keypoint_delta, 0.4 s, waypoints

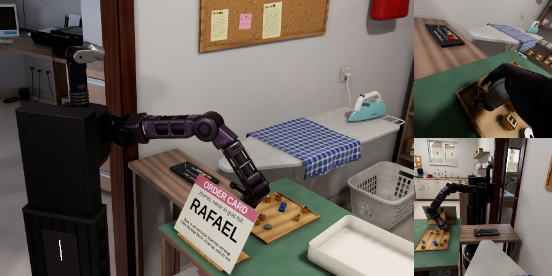R 149 921 1460, -39 91 16, 38 0 93, 20, tips 12 17 104, 12 62 106, 5 36 62, -9 34 55, -18 33 50. Base. Camera 1805, 1 40 92, 100 -3 0

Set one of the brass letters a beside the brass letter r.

R500506500505501510496501488t500507500i501488500m500500501r500500500l500500500 B500500500
